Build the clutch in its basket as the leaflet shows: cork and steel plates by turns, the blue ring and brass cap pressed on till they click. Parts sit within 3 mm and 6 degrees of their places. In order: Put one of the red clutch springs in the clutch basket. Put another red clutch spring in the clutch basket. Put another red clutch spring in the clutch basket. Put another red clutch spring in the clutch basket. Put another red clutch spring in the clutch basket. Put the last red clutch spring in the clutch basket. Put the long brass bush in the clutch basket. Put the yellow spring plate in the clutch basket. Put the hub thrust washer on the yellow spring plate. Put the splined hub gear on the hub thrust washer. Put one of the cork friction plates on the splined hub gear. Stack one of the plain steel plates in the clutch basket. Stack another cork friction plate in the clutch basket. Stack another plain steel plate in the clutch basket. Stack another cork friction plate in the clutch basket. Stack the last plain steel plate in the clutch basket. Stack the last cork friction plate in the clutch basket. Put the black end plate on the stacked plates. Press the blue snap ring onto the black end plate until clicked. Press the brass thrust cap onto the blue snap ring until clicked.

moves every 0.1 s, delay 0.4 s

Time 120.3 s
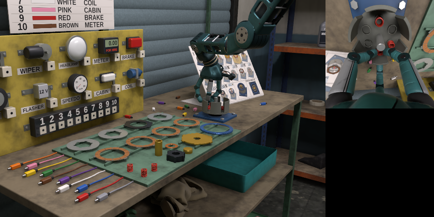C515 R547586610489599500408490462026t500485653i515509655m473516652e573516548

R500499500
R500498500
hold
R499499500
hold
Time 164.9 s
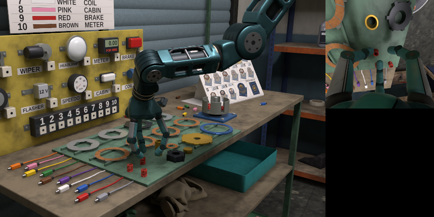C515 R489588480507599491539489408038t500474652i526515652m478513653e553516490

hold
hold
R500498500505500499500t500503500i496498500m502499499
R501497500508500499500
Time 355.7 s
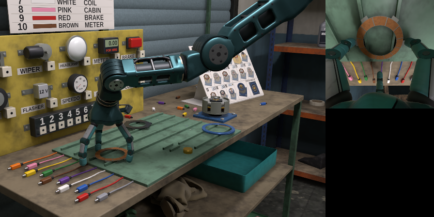C515 R459595485494600492539495408126t500430653i562536653m436537653e532524489

Rt500509501
hold
hold
R500498500
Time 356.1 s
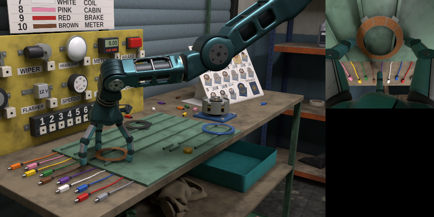C515 R459595485494599492539495408126t500431652i562536653m436537653e532524489

R500496500
R500493500
R501492501
R504491506
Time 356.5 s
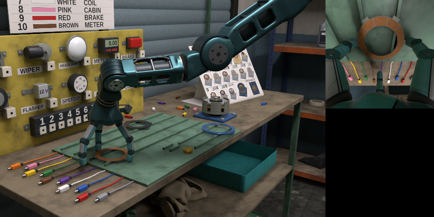C515 R459595485494599492539495408125t500434652i563537652m436537653e533524489

R509491513
R516492522500501500500
R522491529500502500500
R528492536500503500500
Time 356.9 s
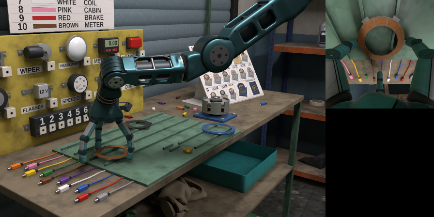C515 R459592485494599492539495408125t500434652i563537652m436537653e534526490

R531492540500504500500
R533492543500504499500
R532491543500504499500
R532492543500504500500
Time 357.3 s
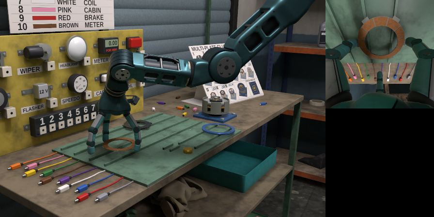C515 R467589495493599492537495407125t500434652i563537652m436537653e543537496

R532492542500505500500
R532493542500505499500
R531492543501505499500
R532493543501506499500
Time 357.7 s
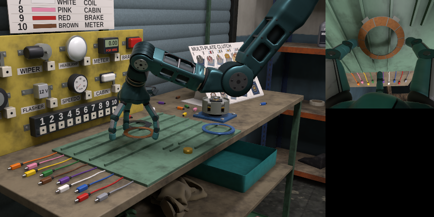C515 R480585513493599492531495405125t500434652i563537652m436537653e555546504

R532493543500506499500
R532493542500506499500
R532492542501506500500
R532492543501507500500
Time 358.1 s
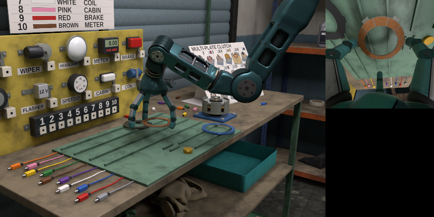C515 R493582530492599493524495403125t500434652i564537652m436537653e563551511

R532493543500507499500
R532494542500507499500
R533494542501507499500
R532493543501507500500
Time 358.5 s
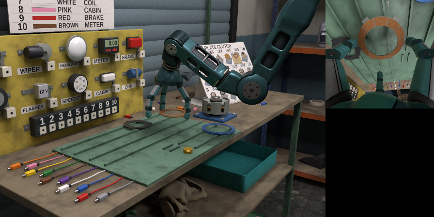C515 R507579548492599493516495401125t500434652i564537652m436537653e570553517

R532494543500507500500
R532494543500507500500
R532495543501507499500
R532497542501506499500
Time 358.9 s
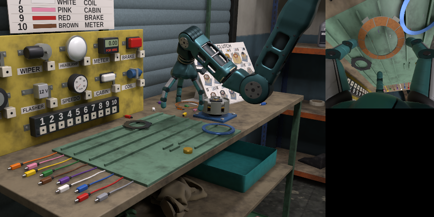C515 R521576565492599494506495400125t500434652i564537652m436537653e574554523

R531498541501506499500
R529500538500506500500
R525501533500505500500
R518503523501503500500
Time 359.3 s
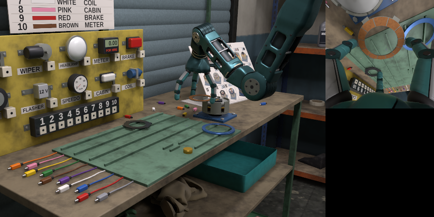C515 R534574583491599495496494400125t500434652i564537652m436537653e577552530

R511504514501502500500
R505504506
R501503502
R499502500501500499500
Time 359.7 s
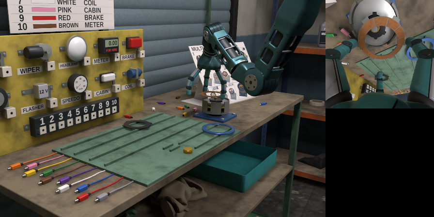C515 R545574598491599495488494401125t500434652i564537652m436537653e580551537

hold
hold
hold
hold
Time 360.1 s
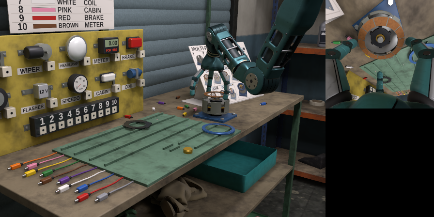C515 R547576601490599496487494401125t500434652i564537652m436537653e580551537

R501501501499502501500
R501503503498503501500
R501505503
R500506501499501500500
R500507500
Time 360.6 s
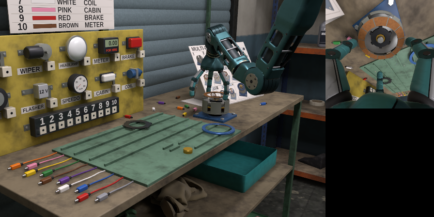C515 R547576600491600496487495401125t500434652i564537652m436537653e580551537

R500506500
R500505500
R500505500
R500505500
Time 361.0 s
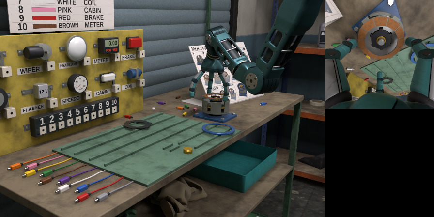C515 R547578601490599494484493402125t500434652i564537652m436537653e581551537

R500504500
R500503500
hold
hold
